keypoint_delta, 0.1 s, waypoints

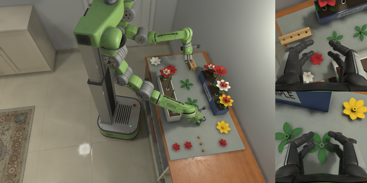R 484 1259 587, 56 79 25, 40 0 -92, 36, tips 18 -26 146, 18 26 146, -18 26 147, -18 -26 147. L 427 1099 1001, 34 94 -6, -19 0 -98, 40, tips 18 28 147, 18 -28 147, -18 -28 147, -18 28 147. Base. Camera 1314, 2 85 53, 100 -2 0

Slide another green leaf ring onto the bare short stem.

R499514499510500480492499520t500512500i500488500m500487500r500512500 L500500501501500504499500495t500500500i500500500m500500500r500500500 B500500500
